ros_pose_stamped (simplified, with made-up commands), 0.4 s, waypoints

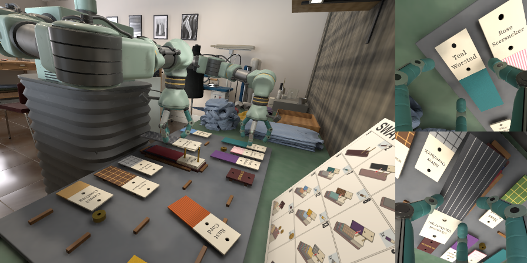R 387 -1 111, -1 -2 -100, -9 100 -2, 57, tips 0 -40 147, 29 20 146, -29 20 145. L 605 296 53, 0 0 -100, 0 -100 0, 92, tips 0 55 147, 47 -27 146, -47 -27 147. Base. Camera 693 -482 330, -39 86 -34, 90 44 8
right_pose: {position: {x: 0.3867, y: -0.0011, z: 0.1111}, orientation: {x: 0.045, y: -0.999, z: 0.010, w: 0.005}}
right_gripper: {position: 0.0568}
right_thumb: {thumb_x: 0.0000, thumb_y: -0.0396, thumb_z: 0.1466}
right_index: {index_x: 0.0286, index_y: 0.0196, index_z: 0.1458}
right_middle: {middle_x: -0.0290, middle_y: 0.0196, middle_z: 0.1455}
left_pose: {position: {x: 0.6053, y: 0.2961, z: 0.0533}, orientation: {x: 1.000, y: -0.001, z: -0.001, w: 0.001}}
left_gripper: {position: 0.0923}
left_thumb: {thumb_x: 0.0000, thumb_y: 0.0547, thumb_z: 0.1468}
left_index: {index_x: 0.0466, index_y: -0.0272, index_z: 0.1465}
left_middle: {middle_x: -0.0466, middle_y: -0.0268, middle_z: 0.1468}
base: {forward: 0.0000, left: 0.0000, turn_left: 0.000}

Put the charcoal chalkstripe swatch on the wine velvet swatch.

right_pose: {position: {x: 0.3951, y: 0.0274, z: 0.1071}, orientation: {x: 0.004, y: -1.000, z: 0.013, w: 0.005}}
right_gripper: {position: 0.0424}
right_thumb: {thumb_x: 0.0000, thumb_y: -0.0334, thumb_z: 0.1455}
right_index: {index_x: 0.0271, index_y: 0.0159, index_z: 0.1451}
right_middle: {middle_x: -0.0278, middle_y: 0.0163, middle_z: 0.1449}
left_pose: {position: {x: 0.6051, y: 0.2954, z: 0.0536}, orientation: {x: 1.000, y: -0.001, z: -0.001, w: 0.001}}
left_gripper: {position: 0.0929}
left_thumb: {thumb_x: 0.0000, thumb_y: 0.0556, thumb_z: 0.1468}
left_index: {index_x: 0.0468, index_y: -0.0277, index_z: 0.1464}
left_middle: {middle_x: -0.0470, middle_y: -0.0275, middle_z: 0.1467}
base: {forward: 0.0006, left: 0.0004, turn_left: 0.000}
